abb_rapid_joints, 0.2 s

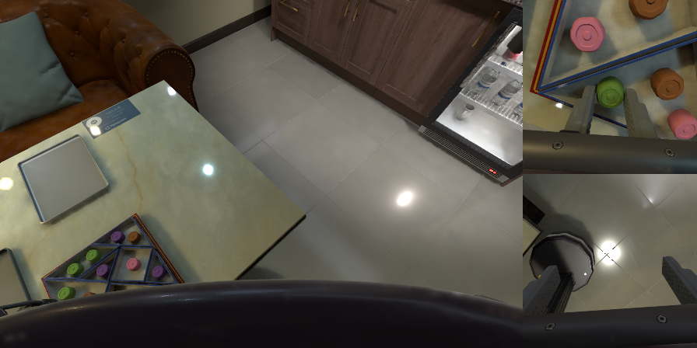R joints -16 147 10 82 -84 55 100, 457 -436 485, 1 0 -100, 0 -100 0, 110. L joints 80 116 -142 137 -36 -36 -29, 120 340 35, 0 0 -100, 88 -48 0, 30. Torso joints 748. Base. Camera 121 -1 694, 52 -1 -86, -2 -100 0
T_ROB_R: MoveAbsJ [-15.5,146.9,10.5,82.3,-83.5,55.0,99.7], vmax, fine, tool0;
T_ROB_R: g_MoveTo 110.0;
T_ROB_L: MoveAbsJ [79.8,115.8,-142.2,136.6,-35.8,-35.9,-29.1], vmax, fine, tool0;
T_ROB_L: g_MoveTo 30.4;
Set_torso [748.1];
Set_base [0.0,0.0,0.0];

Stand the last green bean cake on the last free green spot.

T_ROB_R: MoveAbsJ [-15.4,146.8,10.4,82.4,-83.5,55.0,99.7], vmax, fine, tool0;
T_ROB_L: MoveAbsJ [77.4,120.0,-135.4,140.3,-41.6,-34.8,-27.3], vmax, fine, tool0;
